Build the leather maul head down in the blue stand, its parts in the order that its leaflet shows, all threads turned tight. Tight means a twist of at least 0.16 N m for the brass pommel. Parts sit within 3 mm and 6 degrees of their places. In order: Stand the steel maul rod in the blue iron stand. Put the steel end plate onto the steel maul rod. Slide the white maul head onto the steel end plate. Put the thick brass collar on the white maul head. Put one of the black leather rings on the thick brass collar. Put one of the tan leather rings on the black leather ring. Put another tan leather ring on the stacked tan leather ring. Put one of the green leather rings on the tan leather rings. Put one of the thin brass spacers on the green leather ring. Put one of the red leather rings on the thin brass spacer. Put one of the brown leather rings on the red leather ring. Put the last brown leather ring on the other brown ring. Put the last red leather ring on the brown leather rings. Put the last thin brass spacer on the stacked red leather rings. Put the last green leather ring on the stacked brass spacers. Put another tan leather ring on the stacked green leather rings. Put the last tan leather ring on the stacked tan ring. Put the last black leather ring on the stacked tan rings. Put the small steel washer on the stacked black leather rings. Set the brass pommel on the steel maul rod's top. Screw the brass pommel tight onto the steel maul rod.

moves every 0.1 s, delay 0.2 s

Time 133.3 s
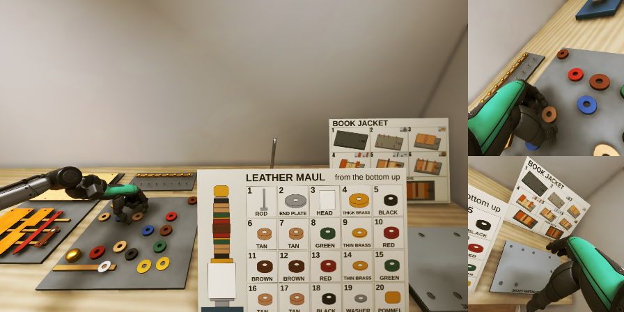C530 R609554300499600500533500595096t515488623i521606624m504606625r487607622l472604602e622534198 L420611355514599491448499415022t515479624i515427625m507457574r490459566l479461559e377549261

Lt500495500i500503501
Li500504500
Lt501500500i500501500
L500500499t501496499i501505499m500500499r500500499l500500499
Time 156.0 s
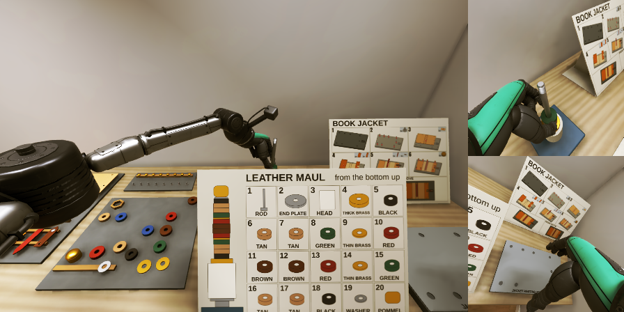C530 R609554300499600500532500595096t515488623i521606624m504606625r487607622l472604602e622534198 L528577372543588483463500407016t516475624i515432625m506455563r490457556l478458551e434539302

Lt500502500i500499500
Lt500503500i500498500
Lt500504500i500496500
Li500496500m500501502r500501502l500501501
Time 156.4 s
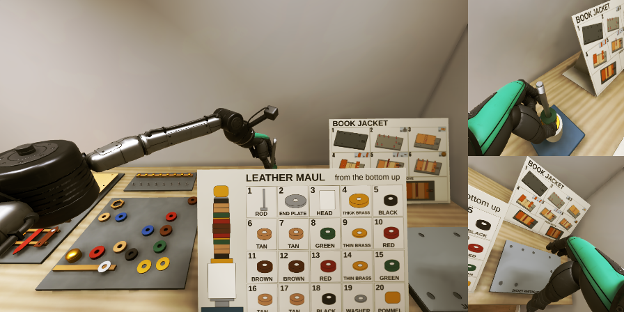C529 R609554300499600500533500595096t515488623i521606624m504606625r487607622l472604602e622534198 L528577372543588483463500407019t515476624i515430626m506455563r490457556l478458551e434539302

Lm500501506r500502504l500501504
Lr500501503l500501503
Lm500500506r500501506l501501505
Lm500500506
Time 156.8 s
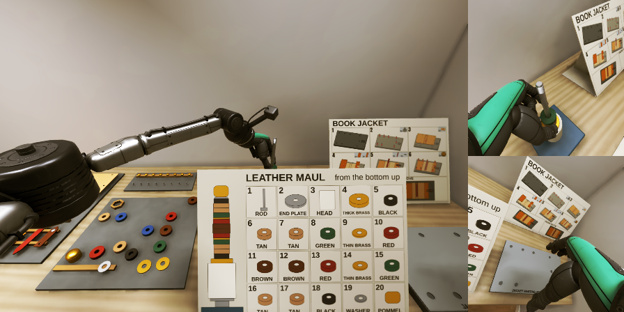C529 R609554300499600500533500595096t515488623i521606624m504606625r487607622l472604602e622534198 L529577372543588483463500407024t515480624i515426626m506456567r490459559l478459553e434539302

L498498500r500500504l500500503
L488494504r500500502l500500502
L476490507500501500500m500500501r500500502
L467491504500505500500
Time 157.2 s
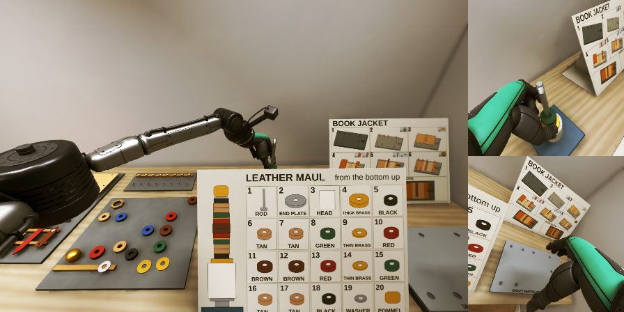C529 R609554300499600500533500595096t515488623i521606624m504606625r487607622l472604602e622534198 L528576373543588483463500407024t515480624i515426626m506456573r490459564l478460558e432539302

L465495498500510500500l501500501
L468501489499515500500
L472506483499518500500
L474509480499519500500e481510494
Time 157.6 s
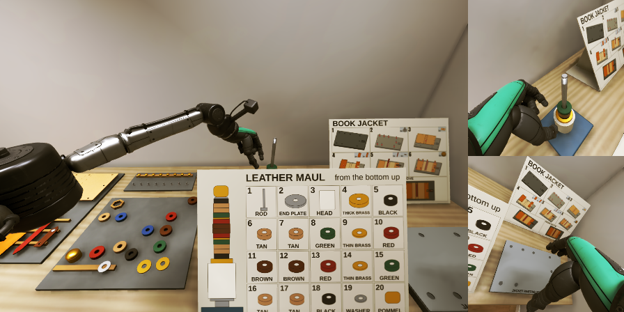C529 R609554300499600500532500595096t515488623i521606624m504606625r487607622l472604602e622534198 L514573373541589479454500411024t515480624i515426626m506457574r490459565l478460559e424541300

L474509480500520500500e483509494
L474509479500520500500l500501500e485509494
L475509479499520500500
L475509479499520500500
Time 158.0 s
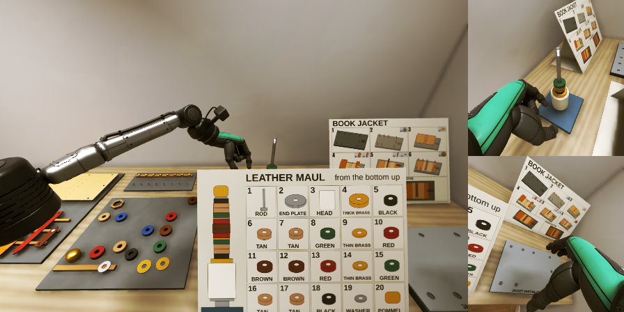C530 R609554300499600500533500595096t515488623i521606624m504606625r487607622l472604602e622534198 L503577365534589468431500427024t515480624i515426626m506457574r490459566l479460559e416545298

L474509480499519500500
L475508479499519500500
L475509479499520500500
L475509479499520500500
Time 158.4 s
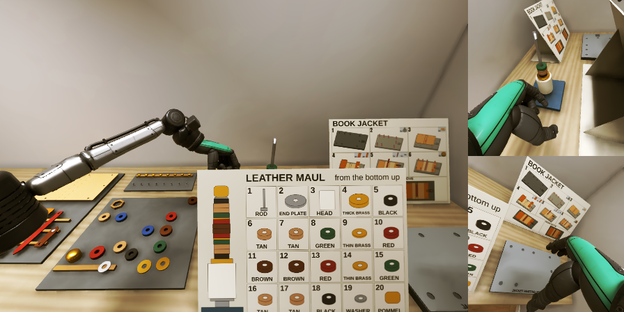C529 R609554300499600500533500595096t515488623i521606624m504606625r487607622l472604602e622534198 L491581356524588460414500449024t515480624i515426626m506457574r490459566l478461559e411549295

L474509479499519500500
L475508479500519500500
L475509479500520500500e493501496
L473510477499520500500
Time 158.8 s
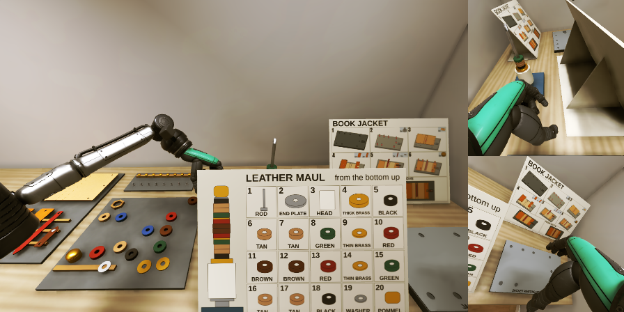C529 R609554300499600500533500595096t515488623i521606624m504606625r487607622l472604602e622534198 L480585347512588455403500476024t515480624i515426626m506457574r490459566l478461559e408552293

L471510476499519500500
L468511474499519501500
L467512473500520501500
L469514474499520500500
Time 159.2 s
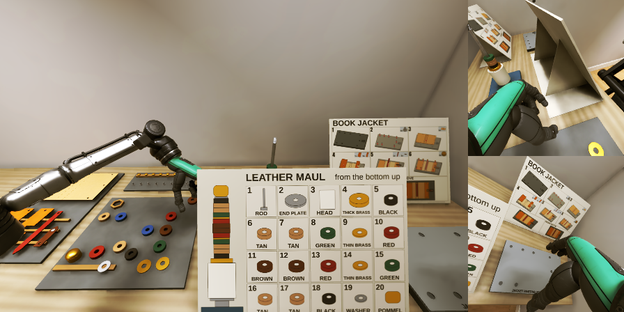C530 R609554299499600500533500595096t515488623i521606624m504606625r487607622l472604602e622534198 L469588338500588453400501500024t515480624i515426626m506457574r490459566l478461559e405552291

L472514476499519500500
L476514478499519501500
L478514480500519501500e494500496
L479517482500516500500
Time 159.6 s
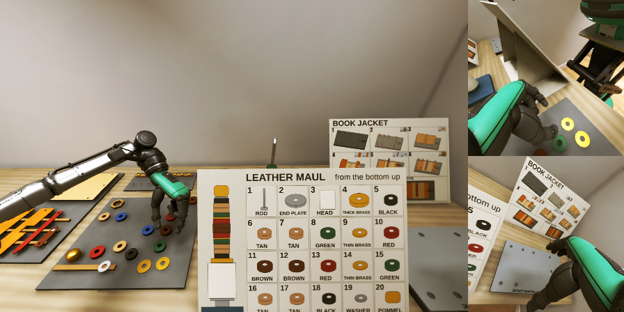C530 R609554300499600500532500595096t515488623i521606624m504606625r487607622l472604602e622534198 L456594327487588455404501529024t515480624i515426626m506457574r490459566l478461559e399555287

L480519483500512500500
L483520486499507500500
L487519489
L493512494
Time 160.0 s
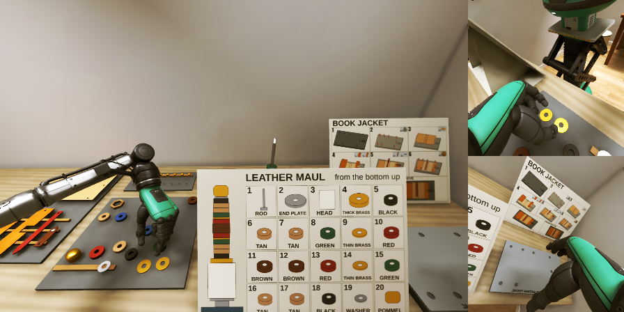C530 R609554300499600500532500595096t515488623i521606624m504606625r487607622l472604602e622534198 L446601320477588460414500550024t515480624i515426626m506457574r490459566l478461559e395556284

L498504498
L500500500
hold
hold
L498501501
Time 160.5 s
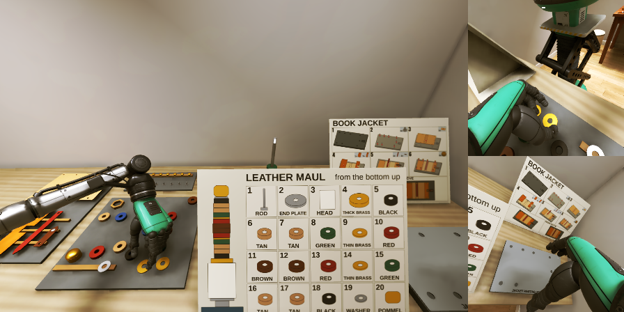C530 R609554300499600500533500595096t515488623i521606624m504606625r487607622l472604602e622534198 L443606317476588460415500552024t515480624i515426626m506457574r490459566l478461559e393557282

L497503501501500501500
L498504500
L499504500
L500505500
